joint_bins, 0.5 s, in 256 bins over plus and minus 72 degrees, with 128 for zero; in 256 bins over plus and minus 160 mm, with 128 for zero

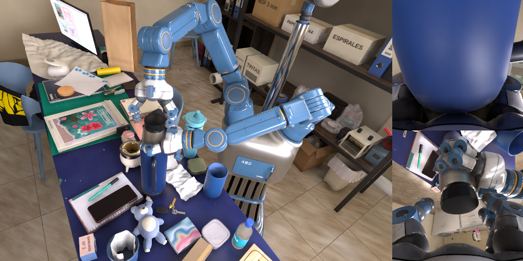R joints 83 11 70 88 -17 64 -109, 454 -404 349, 38 13 -92, -9 99 10, 75, tips 0 -49 115, 16 48 118, -16 48 117. L joints -30 67 23 72 83 22 141, 457 -420 265, 8 -97 -21, 100 8 0, 49, tips 0 36 115, 15 -43 117, -16 -27 117. Torso joints 92. Camera 973 -213 800, -75 -9 -66, -22 97 13

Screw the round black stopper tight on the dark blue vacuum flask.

86 153 119 100 88 179 86 167 128 128 128 128 128 128 128 128 128 128 128 128 128 128 128 128 76 128 128 128 128 128 128 128 128 128 128
